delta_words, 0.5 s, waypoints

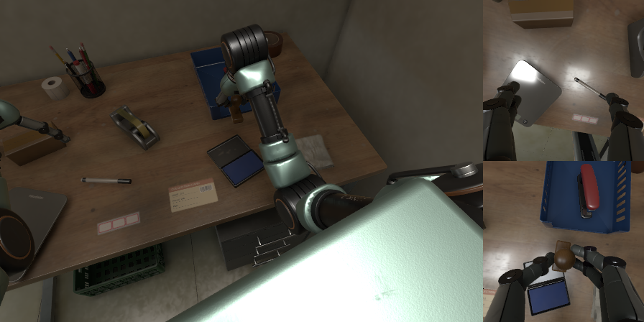R -15 498 522, -9 92 39, 89 -11 45, 21, tips 0 -19 144, 12 19 146, -12 18 146. L -492 487 349, 0 100 0, 88 0 47, 126, tips 0 75 145, 12 -74 147, -12 -74 147. Camera 647, 0 84 55, 100 0 0

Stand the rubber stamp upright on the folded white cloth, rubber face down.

R right 184 down 29 near 81 cw 14 close 14t500513495i500491497m500489496 L right 1 tipaway 0
